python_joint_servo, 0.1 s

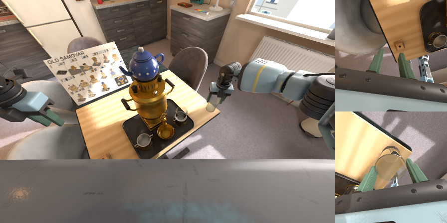R joints 103 33 -108 65 -85 69 -139, 596 -287 858, 1 0 -100, -16 -99 0, 65. L joints 129 85 -101 130 98 -96 46, 334 384 1051, 0 0 -100, 1 -100 0, 34. Torso joints 468. Base. Head 0 54. Camera 146 0 1376, 58 0 -81, 0 -100 0
right.servo_j([1.805, 0.583, -1.886, 1.135, -1.487, 1.203, -2.432])
right.gripper.move(0.065)
left.servo_j([2.254, 1.480, -1.765, 2.266, 1.706, -1.674, 0.805])
left.gripper.move(0.034)
torso.move(0.468)
base.move(0.000, 0.000, 0.000)
head.move(-0.001, 0.950)

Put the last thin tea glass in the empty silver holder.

right.servo_j([1.823, 0.587, -1.900, 1.148, -1.475, 1.204, -2.428])
right.gripper.move(0.063)
